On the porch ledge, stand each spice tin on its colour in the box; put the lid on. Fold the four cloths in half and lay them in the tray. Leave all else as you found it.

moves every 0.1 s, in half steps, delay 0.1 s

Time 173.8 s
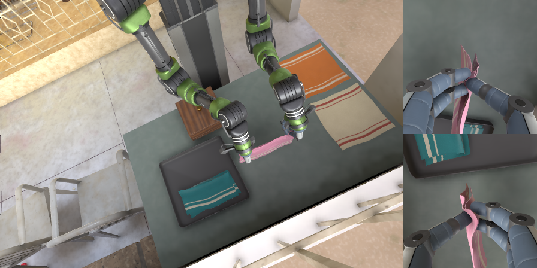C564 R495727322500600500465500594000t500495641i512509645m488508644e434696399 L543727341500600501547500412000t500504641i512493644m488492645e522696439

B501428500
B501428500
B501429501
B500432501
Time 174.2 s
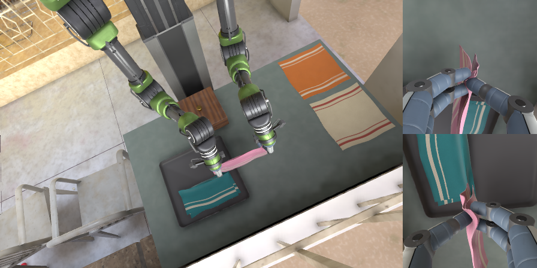C564 R468727310500600500465500594000t500495641i512509645m488508644e407696387 L515727329500600501547500412000t500504641i512493644m488492645e495696427

B500436500
B500442500
B501448500
B501455500
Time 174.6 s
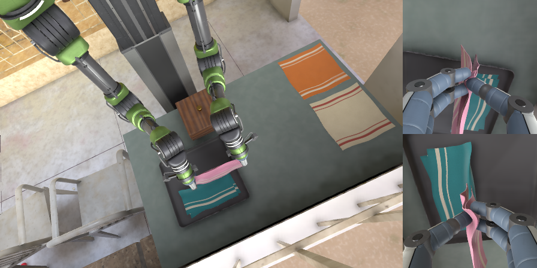C564 R444727299500600500465500594000t500495641i512509645m488508644e382696376 L492727319500600501547500412000t500504641i512493644m488492645e471696417

B500462500
B500470500
B500479500
B500489500
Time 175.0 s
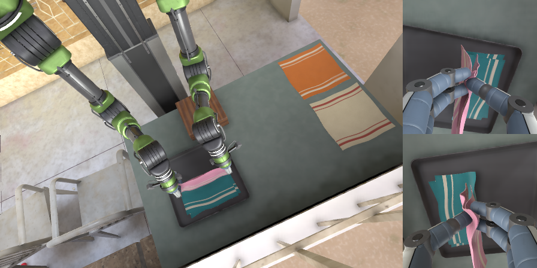C564 R431727293500600500465500594000t500495641i512509645m488508644e367696369 L478727312500600501547500412000t500504641i512493644m488492645e456696410

hold
hold
hold
hold
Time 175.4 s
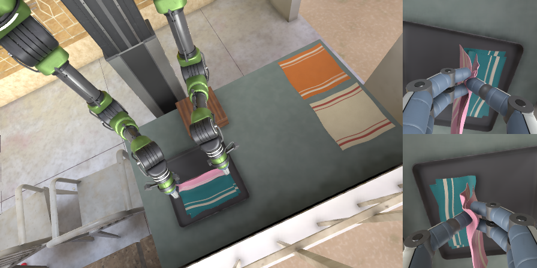C564 R430727293500600500465500594000t500495641i512509645m488508644e365696368 L477727312500600501547500412000t500504641i512493644m488492645e453696409

hold
hold
hold
hold
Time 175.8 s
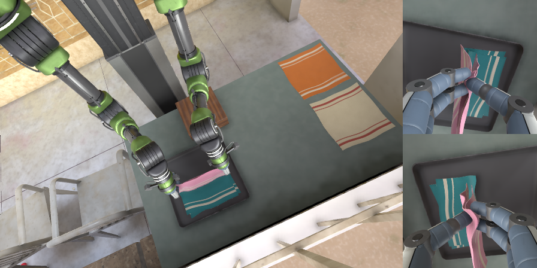C564 R429727293500600500465500594000t500495641i512509645m488508644e365696368 L477727312500600501547500412000t500504641i512493644m488492645e453696409

hold
hold
hold
hold
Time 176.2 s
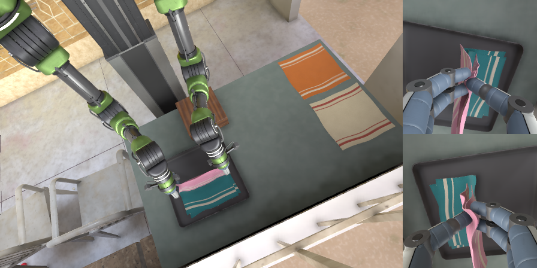C564 R430727293500600500465500594000t500495641i512509645m488508644e365696368 L477727312500600501547500412000t500504641i512493644m488492645e453696409

R498500501498500499500 L498500501498500499500
R498502501496500499500 L498502501496500499500
R496506499494500498500 L496506501494500498500
R494508498493500496500 L494508500493500496500
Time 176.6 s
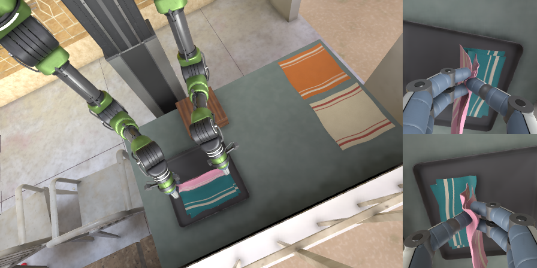C564 R430727292500600499465501594000t500495641i512509645m488508644e364696368 L477727312500600499547499412000t500504641i512493644m488492645e453696409

R492512498491500495500 L492510498491500495500
R490514497489500495500 L492514498489500495500
R491518495487500494500 L491516495487500494500
R491520495485500493500 L491520495485500493500
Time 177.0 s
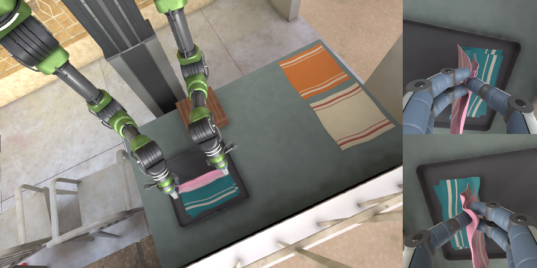C564 R429729292503600494465507594000t500495641i512509645m488508644e362696370 L476729311503600495547494412000t500504641i512493644m488492645e452697412

R490522493483500493500 L489522495483500493500
R489524495481500492500 L489522497481500492500
R487524496482500490500 L489522497481500492500
R487524500482500490500 L487524500481500492500
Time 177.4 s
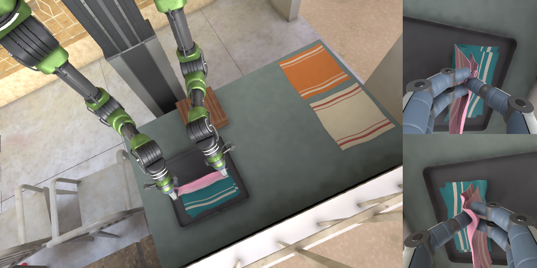C564 R427733290506599485466516593000t500495641i512509645m488508644e358697374 L475733310507599486547484413000t500504641i512493644m488492645e451698417

R485524508483500493500 L485524508483500493500
R484524518487500494500 L484524518485500493500
R483526530489500495500 L483524528489500495500
R482524539491500495500 L483524537491500495500
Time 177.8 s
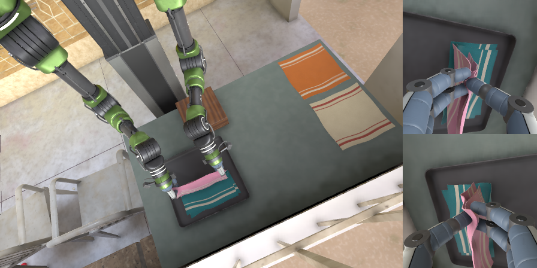C564 R425737291510597477467525591000t500495641i512509645m488508644e353698379 L473737311510597477546475415000t500504641i512493644m488492645e450698423

R481524542491500495500 L483526543491500495500
R481524542492500498500 L480526544490500497500
R481528542492500498500 L480526544490500497500
R481528542493500496500 L481528542492500498500
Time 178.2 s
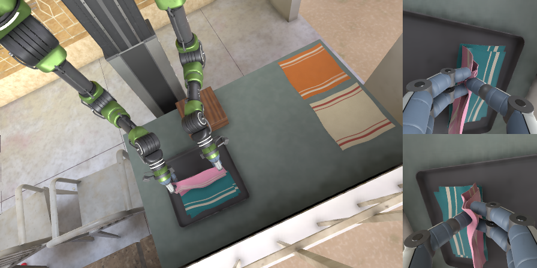C564 R423741297512595473467530590000t500495641i512509645m488508644e347698386 L470741317512595473545470416000t500504641i512493644m488492645e449698432

R484530541493500496500 L484530541495500496500
R484532541495500496500 L484532541495500496500
R484534539494500498500 L484534539495500496500
R483534537494500498500 L484536539494500498500
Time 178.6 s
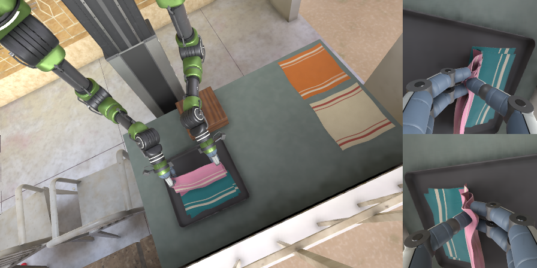C564 R420746303514594469468534589000t500495641i512509645m488508644e341698391 L467746323514594469545466417000t500504641i512493644m488492645e449698440

R483536537494500498500t500511495 L485536537494500498500
R483534537495500496500 L483536537494500498500
R484536539495500496500 L484536539494500498500
R485534537495500496500m500489495 L485534537494500498500
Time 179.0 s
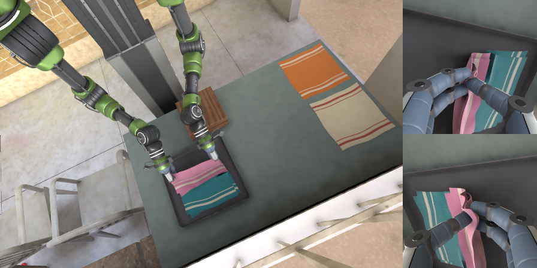C564 R418752309515593466468537587000t500495641i512509645m488508644e335697394 L465751329515593467544463418000t500504641i512493644m488492645e450696447

R485534537494500498500 L485534537494500498500
R486532533494500498500 L485532535494500498500
R486530531 L486530533
R488526528497500497500 L488526528497500497500
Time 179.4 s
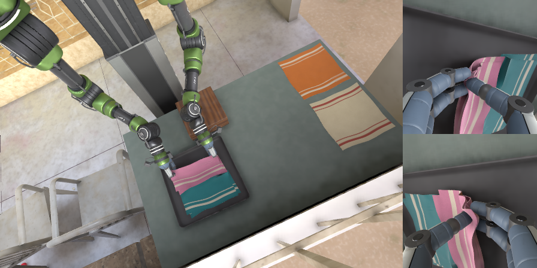C564 R415757314516592464469540586000t500495641i512509645m488508644e330696396 L463757335516592464544460419000t500504641i512493644m488492645e451695453

R489522524 L491522524497500497500
R490518520496500499500 L492518521
R493514515 L493514517
R495510511 L495512511498500499500
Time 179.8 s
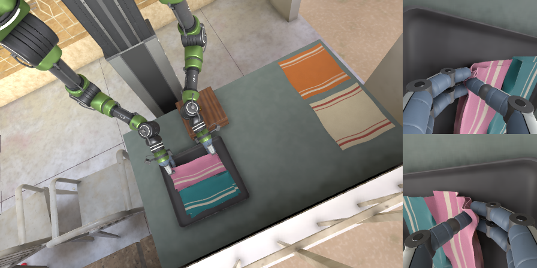C564 R414760318517591462469541586000t500495641i512509645m488508644e327695397 L461760338517591462543458420000t500504641i512493644m488492645e452694456

R498506508
L499504504
hold
hold
